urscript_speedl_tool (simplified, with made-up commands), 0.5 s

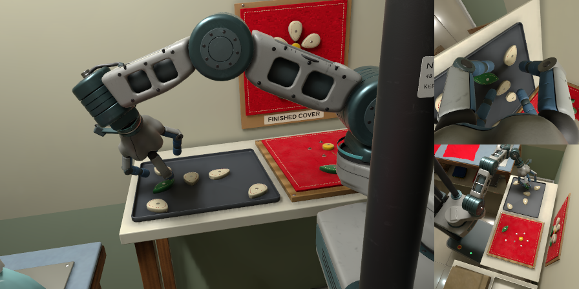R -171 354 788, 19 80 56, 86 -42 30, 73, tips 0 -47 157, 46 0 157, 0 46 157, -46 0 157. Camera 409, -3 38 93, 100 8 0

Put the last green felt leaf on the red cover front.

speedl(in_tool([-0.034, -0.001, 0.032, -0.02, 0.00, -0.01]), a=5)
rq_move(138)
set_thumb([0.000, 0.000, 0.000])
set_index([0.000, 0.000, 0.000])
set_middle([0.000, 0.000, 0.000])
set_ring([0.000, 0.000, 0.000])
